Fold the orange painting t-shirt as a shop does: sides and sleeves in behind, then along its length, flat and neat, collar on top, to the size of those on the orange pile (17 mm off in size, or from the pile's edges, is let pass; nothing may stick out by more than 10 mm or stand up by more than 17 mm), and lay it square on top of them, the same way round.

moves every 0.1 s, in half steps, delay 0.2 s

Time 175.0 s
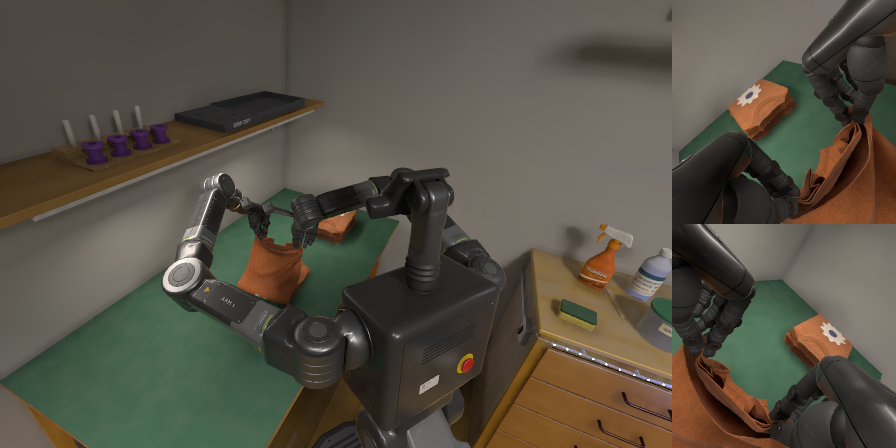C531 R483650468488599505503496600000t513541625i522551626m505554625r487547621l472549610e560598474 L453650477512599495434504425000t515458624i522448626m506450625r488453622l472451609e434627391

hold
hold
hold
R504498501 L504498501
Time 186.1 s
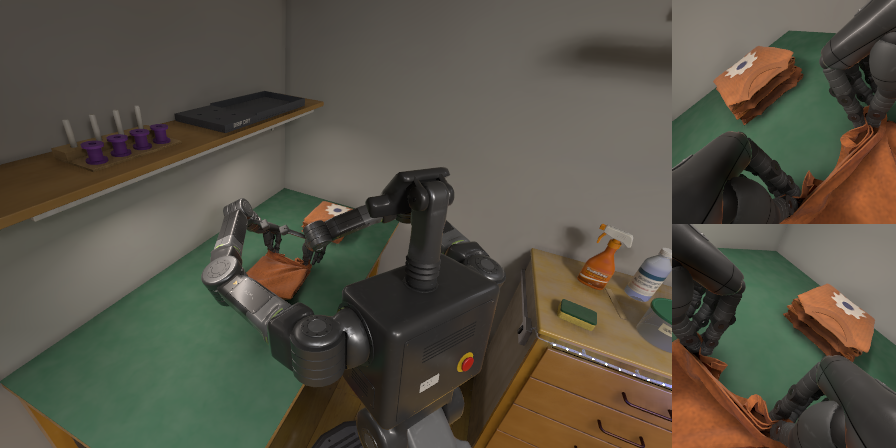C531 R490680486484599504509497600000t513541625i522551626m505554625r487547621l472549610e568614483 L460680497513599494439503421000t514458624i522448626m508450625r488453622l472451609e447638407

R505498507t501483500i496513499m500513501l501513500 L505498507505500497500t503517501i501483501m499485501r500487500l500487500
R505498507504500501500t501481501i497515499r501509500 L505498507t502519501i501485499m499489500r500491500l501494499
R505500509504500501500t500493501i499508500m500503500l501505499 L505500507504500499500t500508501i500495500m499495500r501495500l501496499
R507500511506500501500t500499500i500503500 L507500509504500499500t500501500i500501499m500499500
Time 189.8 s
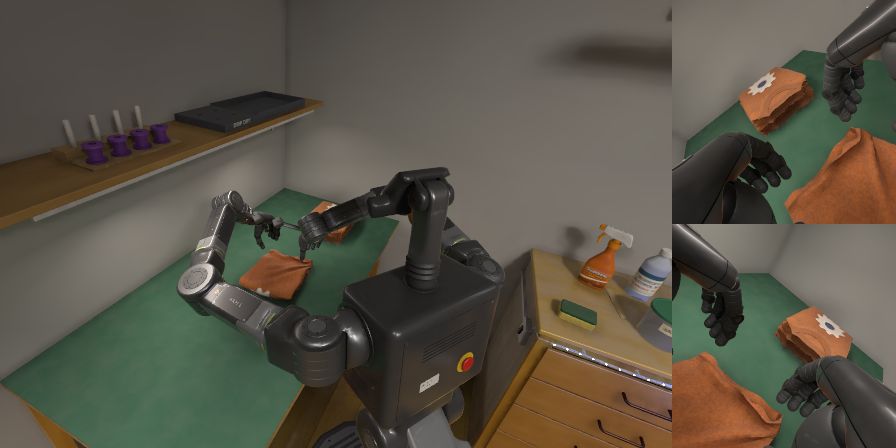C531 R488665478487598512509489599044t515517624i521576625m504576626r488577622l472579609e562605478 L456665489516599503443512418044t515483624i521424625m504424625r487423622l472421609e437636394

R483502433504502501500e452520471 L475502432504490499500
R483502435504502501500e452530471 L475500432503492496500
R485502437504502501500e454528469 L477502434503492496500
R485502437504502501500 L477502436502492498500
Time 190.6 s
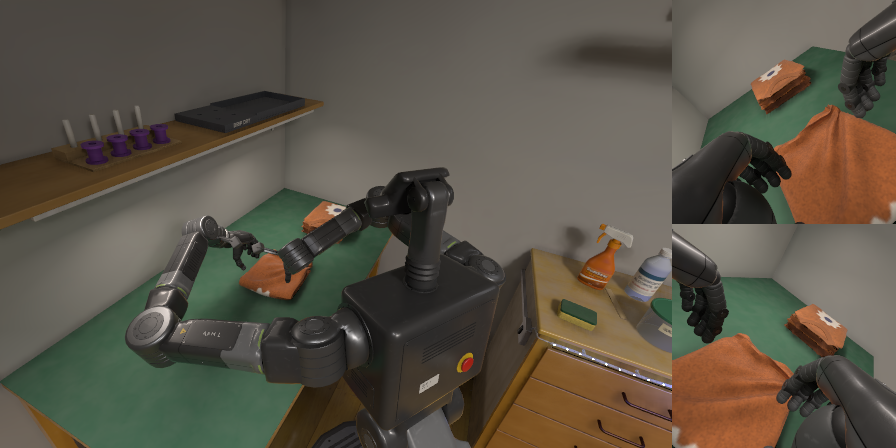C531 R479666452487597519511483598044t515517624i521576625m504576626r488577622l472579609e544610466 L445666462519598510454518413044t515483624i521424625m504424625r487423622l472421609e425639362

R493500465502502500500 L487500464502496498500
R497498479 L493500479
hold
R502498500
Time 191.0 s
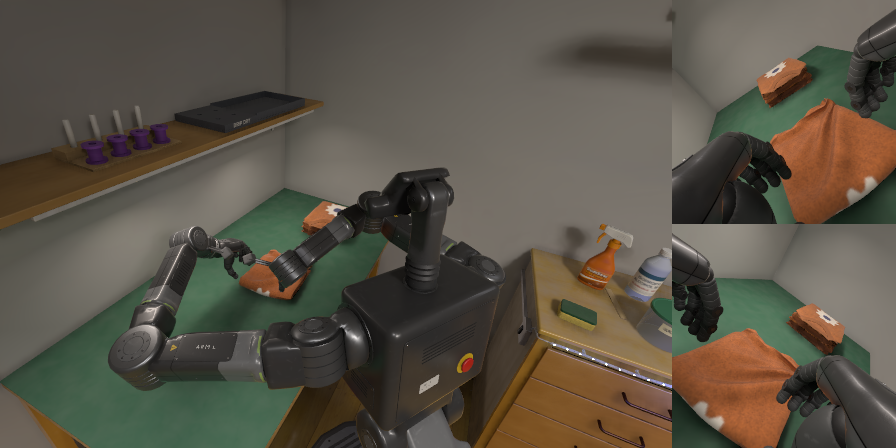C531 R477667442487597521513480597044t515517624i521576625m504576626r488577622l472579609e537611458 L441667452520597513459520411044t515483624i521424625m504424625r487423622l472421609e425639350

L504496501500498500500
L502496498
hold
hold
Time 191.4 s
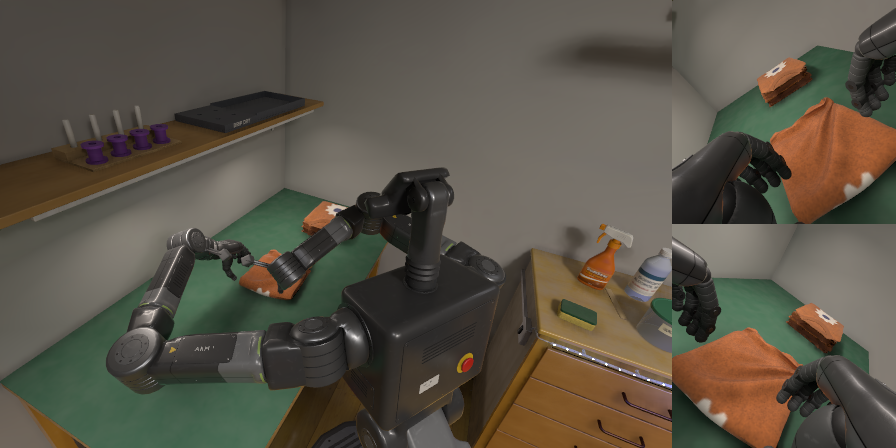C531 R476667442487597521513480597044t515517624i521576625m504576626r488577622l472579609e537611458 L441667452520597513459520411044t515483624i521424625m504424625r487423622l472421609e425639350

R502498498500498500500 L500498498 B499501498
R500498498 L499498496 B499502496
R498498498502498500500 L497498494500498500500 B498502494
R496498497502496502500 L495498493500496500500 B498503492
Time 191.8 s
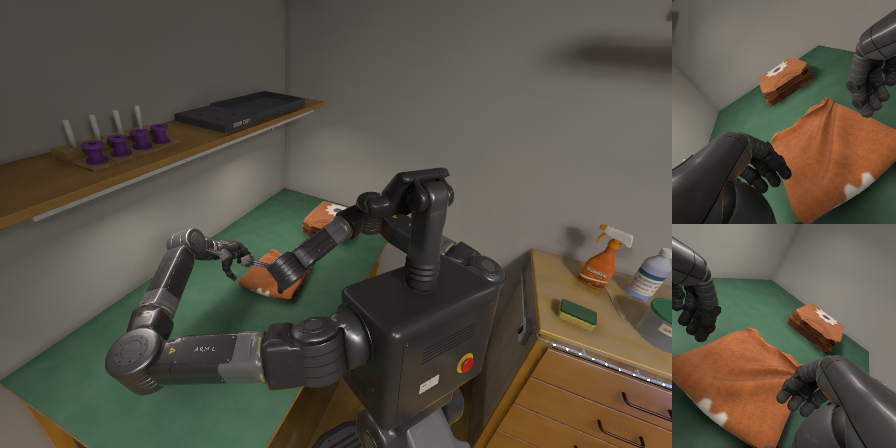C531 R476667442487597521513480597044t515517624i521576625m504576626r488577622l472579609e537611458 L441667452520597513459520411044t515483624i521424625m504424625r487423622l472421609e425639350

R496498497500496502500 L497496494500496500500 B497504490
R494496497500496500500 L495496491500496500500 B497504489
R493496495500494500500 L491498489500494500500 B496505488
R493498495500492500500 L490498486500494500500 B496506486
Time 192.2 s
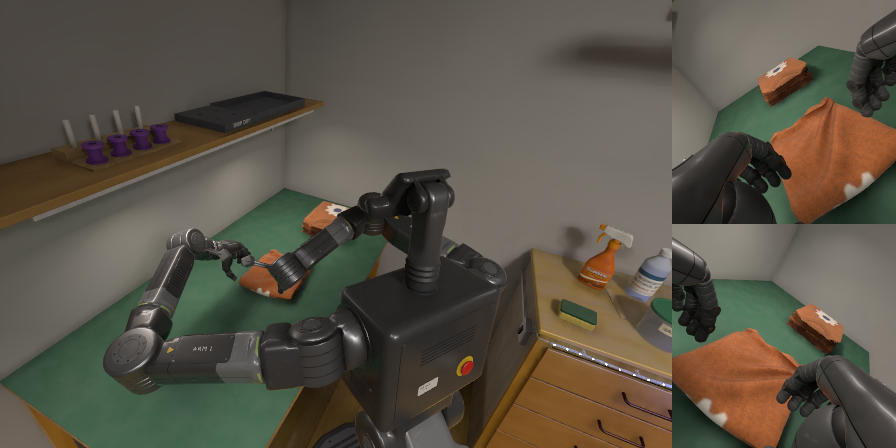C531 R476667442487597522513480597044t515517624i521576625m504576626r488577622l472579609e539611456 L441667452520597513459520411044t515483624i521424625m504424625r487423622l472421609e423639350

R491498495500492500500 L488496486500492500500 B495506484
R491498495500494500500 L488496486500492500500 B495506482
R490498497500492500500 L488496484500492502500 B494507481
R489498494500492500500 L486498484500492502500 B494508480
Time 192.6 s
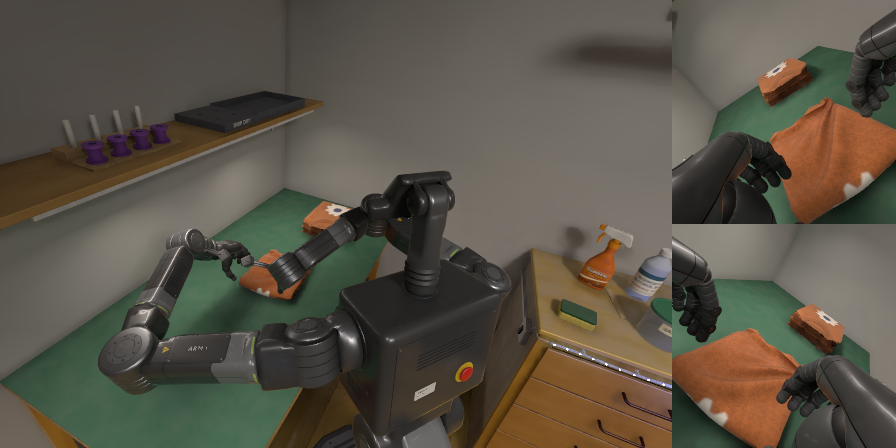C531 R476667442487597522513480597044t515517624i521576625m504576626r488577622l472579609e541610453 L441667452520597513459520411044t515483624i521424625m504424625r487423622l472421609e421638350

R487498492500492502500 L484498482500492500500 B494509479
R487498492500490502500 L482498481500490500500 B494509478
R487498494500490500500 L482498481500490500500 B493509478
R487498494500490500500 L484498482500490500500 B493509477
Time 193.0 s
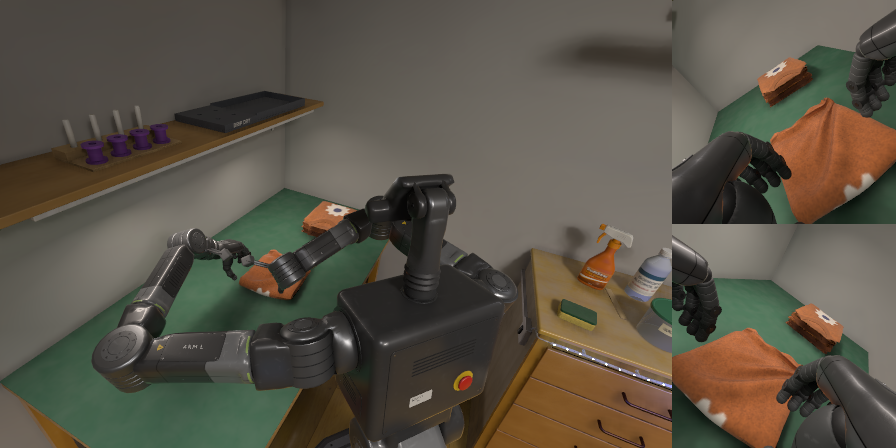C531 R476667442487597522513480597044t515517624i521576625m504576626r488577622l472579609e544610449 L441667452520597512459520411044t515483624i521424625m504424625r487423622l472421609e418637350

R487496494500490500500 L485496480500490500500 B493509477
R487496494500490500500 L483496479500490500500 B493509476
R487498494500490500500 L481498479500490500500 B493509476
R485498492500490502500 L483498479500490500500 B493509476
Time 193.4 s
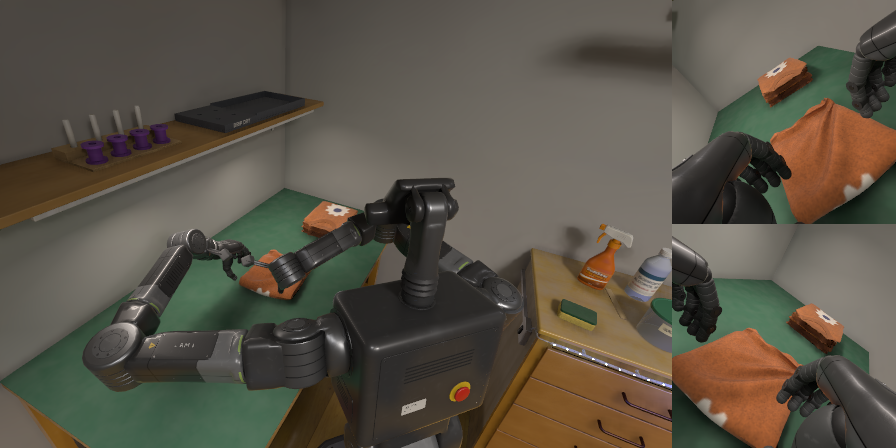C531 R477667442487597521513480597044t515517624i521576625m504576626r488577622l472579609e547610445 L441667452520597513459520411044t515483624i521424625m504424625r487423622l472421609e415635349

R485498492500490502500 L482496481500490500500 B493510476
R487496492500490500500 L482496481500490502500 B493510477
R487498494500490500500 L482498481500490500500 B494509477
R487498494502490500500 L483498479500490500500 B494508478
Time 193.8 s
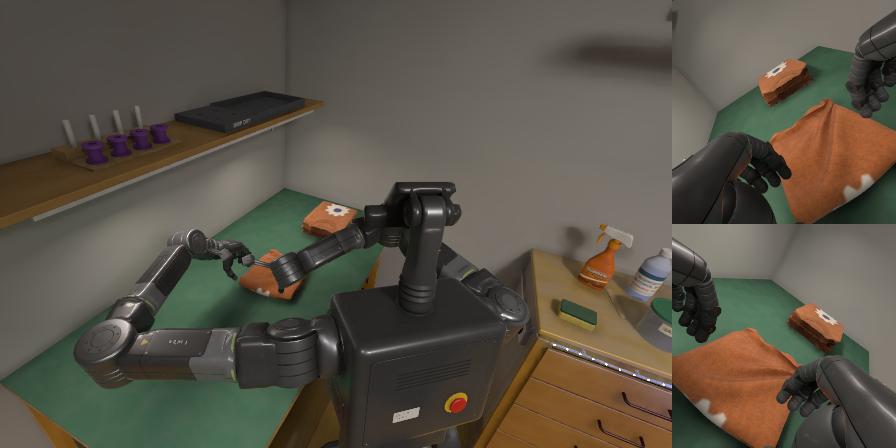C531 R477667442487597521513480597044t515517624i521576625m504576626r488577622l472579609e549610441 L442667452520597512459520411044t515483624i521424625m504424625r487423622l472421609e412633350

R489498494500490500500 L486498482500492500500 B494508478
R489496494500492500500 L486496484500492502500 B494508480
R489496494500492502500 L486496484500492500500 B494508480
R489498492500492502500 L486498484500492500500 B494507482
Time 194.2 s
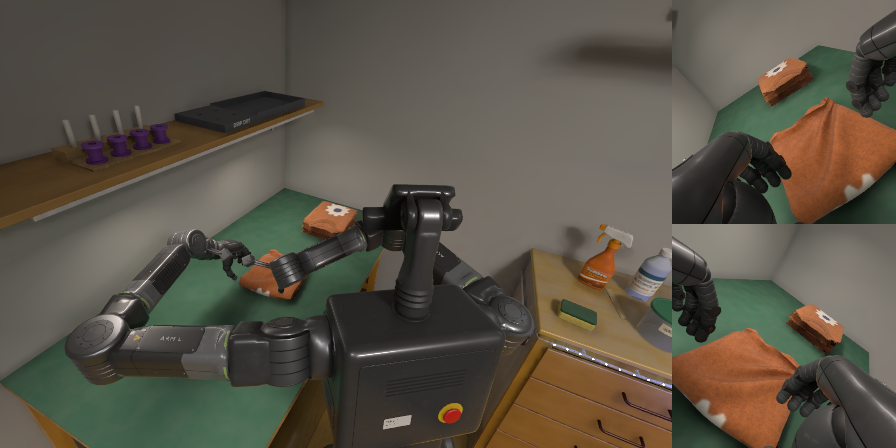C531 R477667443487597521513480597044t515517624i521576625m504576626r488577622l472579609e552609436 L442667453520597512459520411044t515483624i521424625m504424625r487423622l472421609e408631350

R491498493500492500500 L488498484500492500500 B495507483
R493498495500494500500 L490498486500494500500 B496506485
R492498497500494500500 L491498489500494500500 B496505486
R494498497500494500500 L491498491 B496505488
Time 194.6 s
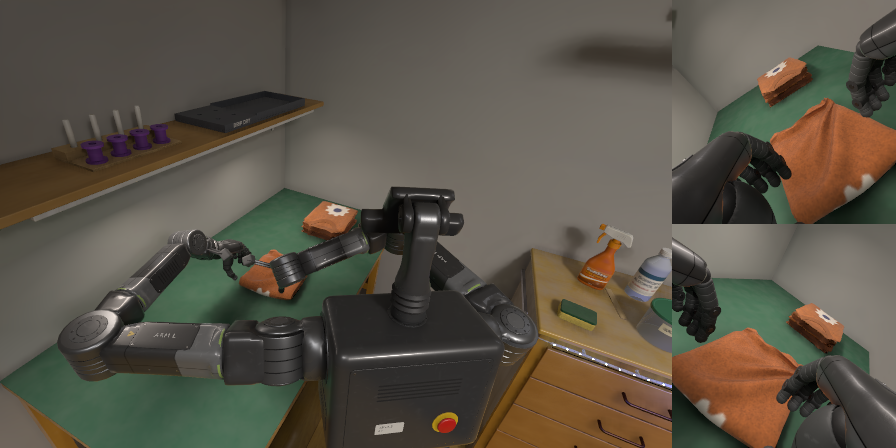C531 R477667442487597521513480597044t515517624i521576625m504576626r488577622l472579609e554609432 L442667453520597513459520411044t515483624i521424625m504424625r487423622l472421609e406628350

R497498495 L495496491500496500500 B497504490
R495498495502496500500 L495496491500496500500 B498503492
R497498495 L497498494 B498502494
L499498496 B498502496
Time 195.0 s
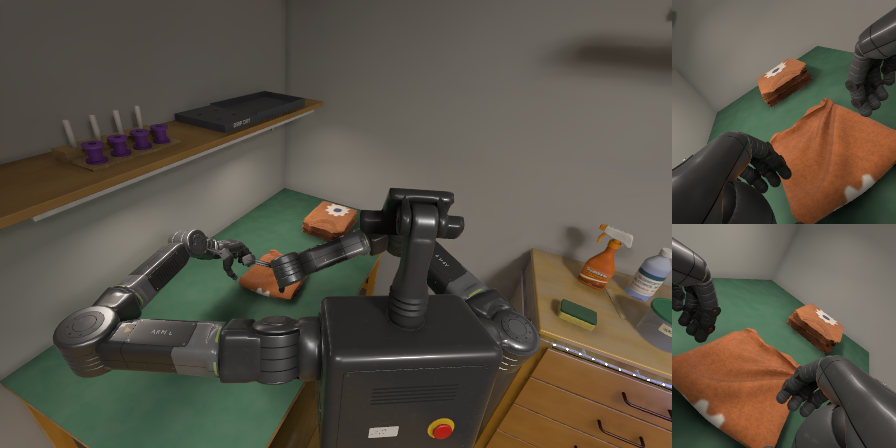C531 R477667443487597521513480597044t515517624i521576625m504576626r488577622l472579609e554609430 L442667453520597512459520411044t515483624i521424625m504424625r487423622l472421609e404627351

B499501497
R500498498 L501496496502498500500
hold
hold
